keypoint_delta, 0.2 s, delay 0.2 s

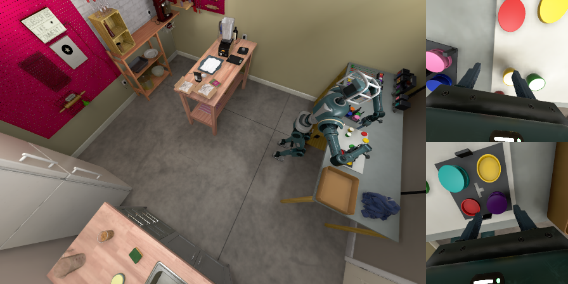R 1248 1378 453, 0 100 0, -48 0 -87, 69. L 1536 1398 803, -1 100 0, -61 -1 -79, 69. Base. Camera 1476, -4 91 42, 100 4 0

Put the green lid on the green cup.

R500500500500500500500500500 L454500410504500495495501502 B500500500
